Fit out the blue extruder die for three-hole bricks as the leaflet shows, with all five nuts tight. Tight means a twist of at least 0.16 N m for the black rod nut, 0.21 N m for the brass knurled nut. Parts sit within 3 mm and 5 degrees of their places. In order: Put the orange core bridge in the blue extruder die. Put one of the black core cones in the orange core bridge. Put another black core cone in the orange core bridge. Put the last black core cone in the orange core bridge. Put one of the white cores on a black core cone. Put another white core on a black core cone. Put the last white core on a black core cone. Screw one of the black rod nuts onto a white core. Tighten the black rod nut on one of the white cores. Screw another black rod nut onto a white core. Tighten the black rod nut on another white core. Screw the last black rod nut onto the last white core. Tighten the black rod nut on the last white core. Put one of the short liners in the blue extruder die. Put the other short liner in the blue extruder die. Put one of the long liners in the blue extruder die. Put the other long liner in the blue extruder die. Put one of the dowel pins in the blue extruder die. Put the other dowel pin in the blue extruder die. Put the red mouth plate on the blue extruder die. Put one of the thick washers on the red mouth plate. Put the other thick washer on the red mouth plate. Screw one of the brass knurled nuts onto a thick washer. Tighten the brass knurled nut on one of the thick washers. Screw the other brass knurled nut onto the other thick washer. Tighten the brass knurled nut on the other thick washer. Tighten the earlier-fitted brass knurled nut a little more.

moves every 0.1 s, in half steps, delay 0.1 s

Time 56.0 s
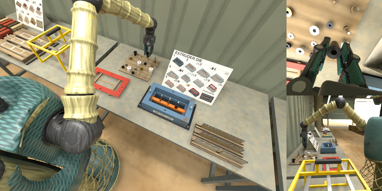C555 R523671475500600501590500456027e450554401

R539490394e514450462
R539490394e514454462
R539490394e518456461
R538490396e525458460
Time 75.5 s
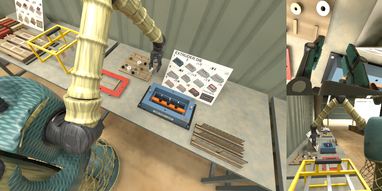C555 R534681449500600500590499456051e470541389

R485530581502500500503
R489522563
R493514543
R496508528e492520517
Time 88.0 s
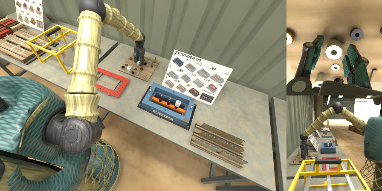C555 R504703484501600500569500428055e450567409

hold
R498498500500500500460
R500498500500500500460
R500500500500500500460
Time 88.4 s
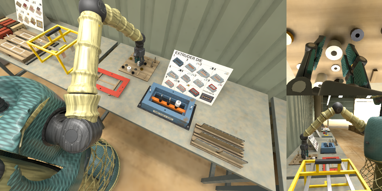C555 R504703484501600500569500428031e450567409

R500500500500500500469
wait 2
R500486500
R500468498
R504442489
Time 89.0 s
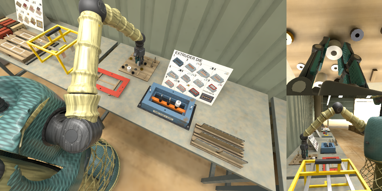C555 R504701484501600500569500428031e450565408

R512424474500498500500
R525422450500494500500e502436460
R536438428500492502500e511436457
R545456413500492502500e524438456
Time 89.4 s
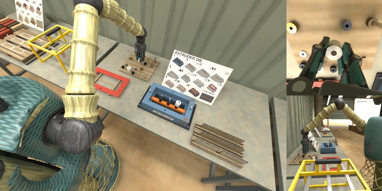C555 R508686476501600501571500430031e450552400

R550464408498492500500e530440453
R549468406498492500500e533444452
R549468406498492500500
R547468406498492500500
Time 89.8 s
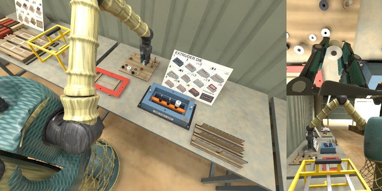C555 R517680459500600501575500434031e456542392

R549470406498490500500
R549470404498490500500
R549474404498492500500
R549478404498492500500
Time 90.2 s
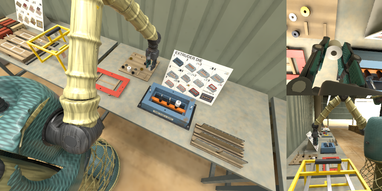C555 R529672436501600501580500440031e466529377

R549482404500492500500e540466447
R551486404500490500500
R551488403498490500500
R551492403498492500500
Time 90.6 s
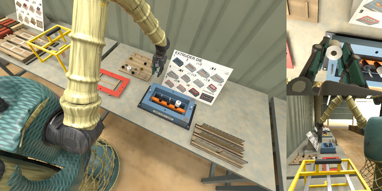C555 R539669416500600501584500445031e476521364

R549496402498492500500
R549496402498490500500
R549496404498490500500
R549498406498492500500
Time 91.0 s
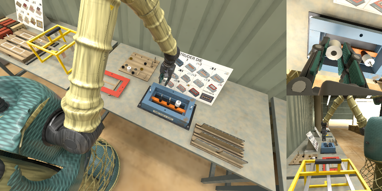C555 R550668395500600500587500451031e487517351

R545500413500492500500e538492455
R534514436e534500473
R523524458498496498500e533508489
R510526480
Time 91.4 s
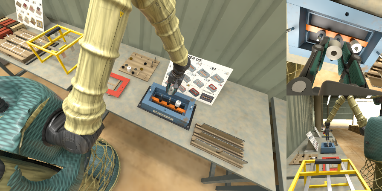C555 R558670378499600501589501455031e496516344

R503516495
R498506500
hold
hold
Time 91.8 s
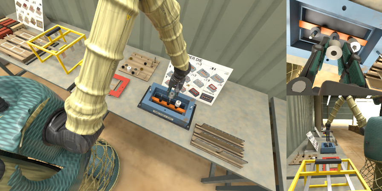C555 R559674377500600500590500456031e497517345

hold
hold
hold
R498506500
R500514500
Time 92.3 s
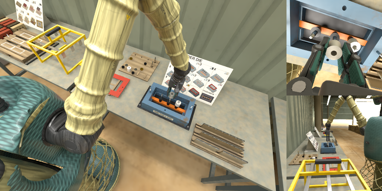C555 R559674377500600500590500456031e497517344

R500520500
R500520500
R498522500
R498522500
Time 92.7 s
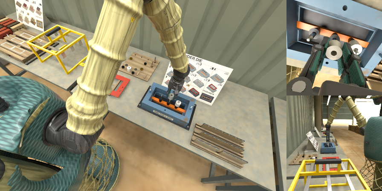C555 R559679377500600500590500456031e501520346

R498526500
R500530500
R500534500
R500534500
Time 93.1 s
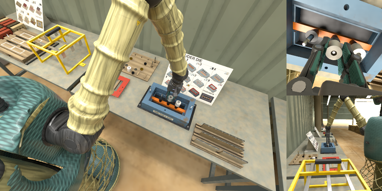C555 R559685377500600500590500456031e505524349

R498524500
R498512500
R498504500
hold
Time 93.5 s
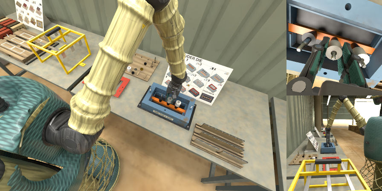C555 R559689377501600500590499456031e508525350

hold
R500502500500500502515
hold
hold
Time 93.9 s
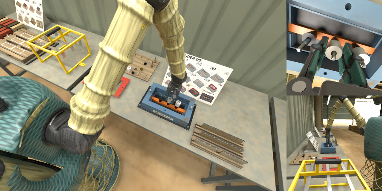C555 R559689377500600500590500456043e508526350

hold
R498490500
R498476500
R498454500
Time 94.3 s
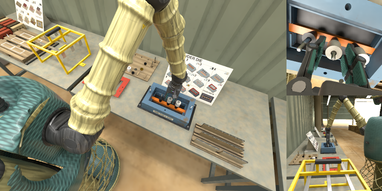C555 R559687377500600500590500456046e507524349

R498428502
R487418512500498500500
R471426529500492500500
R455452550500486500500e439480510
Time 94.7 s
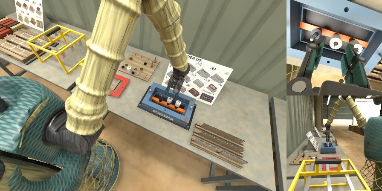C555 R557672379500600500591500459046e495516344

R440482569500482500500e447494528
R432504578498480500503e460504536
R430510581500478500500e467508538
R428510581500478500500
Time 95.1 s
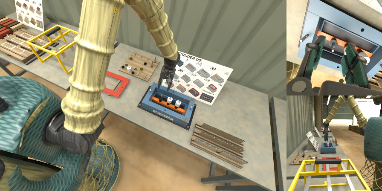C555 R543670395501600500596499472049e485516352

R426512578500478500500
R428514579502478502500
R430516579502478502500
R430518579502478500500
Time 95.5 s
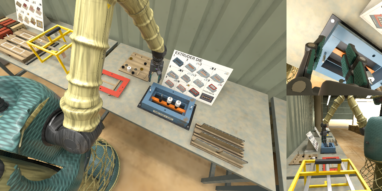C555 R528673412500600499599500488049e478519360

R428520581502478500500
R428522581502478500503
R430526577502478500503
R432528578502478502500
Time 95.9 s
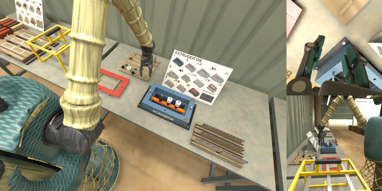C555 R513678429501600500600499505052e471524370

R432528578502480502500e472532547
R430530579502480500500e467534550
R430530577500478500500
R432528578500478500500
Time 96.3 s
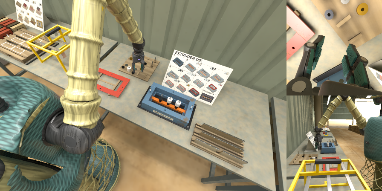C555 R498685446501600499598500521052e465532381

R435528574502480500500
R438526569502482500503
R449520557502484500500
R462514543502488500500
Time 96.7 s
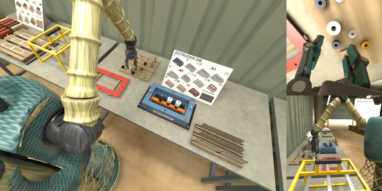C555 R485690461501600500594499534055e459539389

R474510527502492500500
R486504516
R495502505
hold
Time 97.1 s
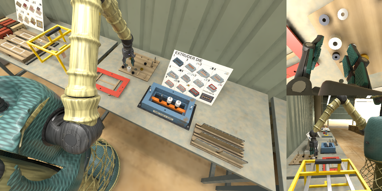C555 R481692465501600500593499537055e458541391

R500500500
hold
hold
R502508500
R502518500
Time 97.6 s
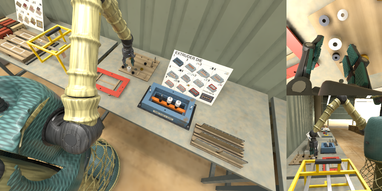C555 R481692465501600500593499537055e458542392

R502532500500500502500
R502540500
R502538500
R500530500
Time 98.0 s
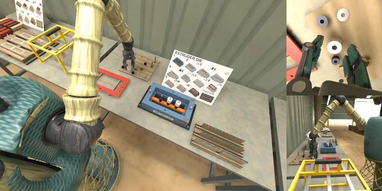C555 R482698465500600500593500537055e460545394

R498518500
R498510500
hold
hold
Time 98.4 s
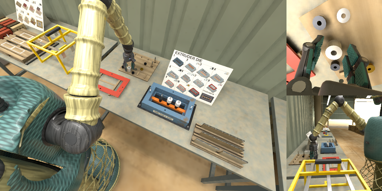C555 R482703465500600500593500537055e461548397

R500500500500500500460
R500500500500500500460
R500500500500500500460
R500500500500500500469
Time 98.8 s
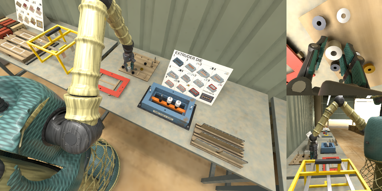C555 R482703465500600500593500537031e461548397

hold
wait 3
R498486500
R500468498e484482486
R506444491e485464472
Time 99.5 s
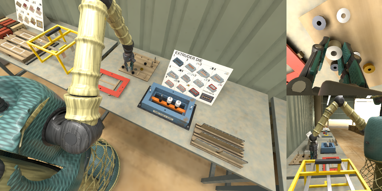C555 R482701465500600500593500537031e460546395

R512426480500504498500e492452460
R531426460500512500500e504444450
R547440441498518500500e513448448
R556456428498522500500e521454449
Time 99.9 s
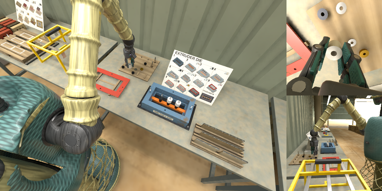C555 R487687459500600501595500532031e460535385

R562466421498524500500e522458454
R562470419500524500500e522462454
R562472419500524500500e522464454
R562472419498524500500e520468453
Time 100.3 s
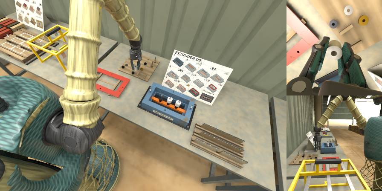C555 R498680445500600501599500517031e464528377

R562470419498524500500e520468455
R564472420498524500500e518470455
R562472419500524500500e518472455
R562476419498524500500e519476457
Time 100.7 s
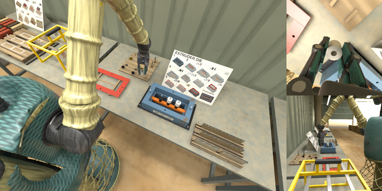C555 R513674425500600501600500497031e471520364

R564478418498524500500e521478457
R564482420498524500500
R564486418498524498500
R565488416498524498500
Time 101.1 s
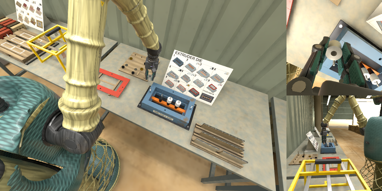C555 R527670407499600501598501479031e476515355

R564492418500524500500
R562496421500524500500
R556502428498520498500
R542514448498514498500
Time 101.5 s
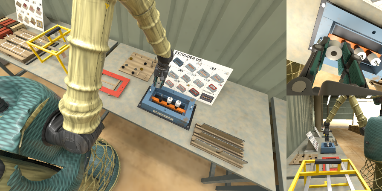C555 R540669390499600501592501462031e484514347

R525524469498510500500
R512524484498506500500
R505516495
R498506500
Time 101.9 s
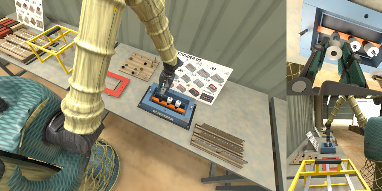C555 R545673384500600500590500456031e488515347

hold
hold
hold
R500506500
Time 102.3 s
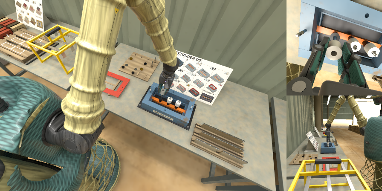C555 R545674383500600500590500456031e489516348

R500514500
R500520500
R500522502
R500522500
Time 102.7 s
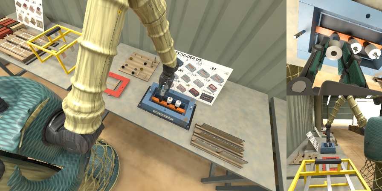C555 R546677383500600500590500456031e491518350

R500522500
R500524500
R500530500
R498534500
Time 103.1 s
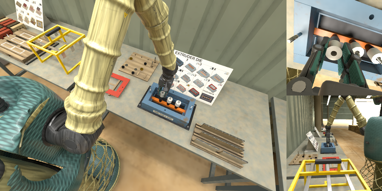C555 R546682384500600500590500456031e496521352

R500534500e521520519
R500526500e513516515
R500514500
R500504500
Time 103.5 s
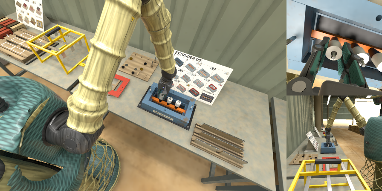C555 R546689383500600500590500456031e499524355

hold
hold
R500502500500500500515
hold
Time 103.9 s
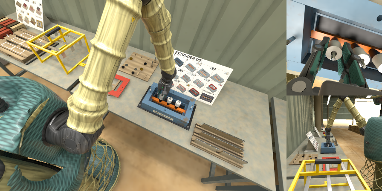C555 R546689383500600500590500456031e499524355

hold
R498500500
R498490500
R498476500
